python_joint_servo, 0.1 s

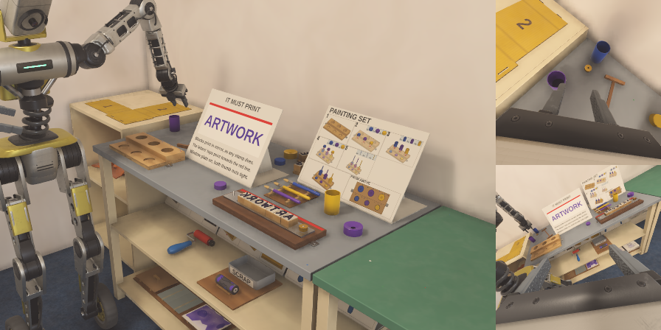R joints 23 46 0 115 -67 84 -32, 388 -172 1141, 10 92 -38, 97 -18 -18, 110. L joints 12 125 -105 110 32 -27 -12, -69 677 948, -32 54 -77, 86 51 0, 48. Torso joints 479. Base. Camera 1915 -591 1579, -71 60 -37, 64 76 0
right.servo_j([0.393, 0.807, 0.006, 2.011, -1.177, 1.461, -0.562])
right.gripper.move(0.110)
left.servo_j([0.214, 2.187, -1.832, 1.929, 0.554, -0.469, -0.207])
left.gripper.move(0.048)
torso.move(0.479)
base.move(0.000, 0.000, 0.000)

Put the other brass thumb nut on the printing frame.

right.servo_j([0.396, 0.807, 0.005, 2.012, -1.177, 1.460, -0.560])
left.servo_j([0.045, 2.126, -1.735, 1.817, 0.853, -0.432, -0.256])
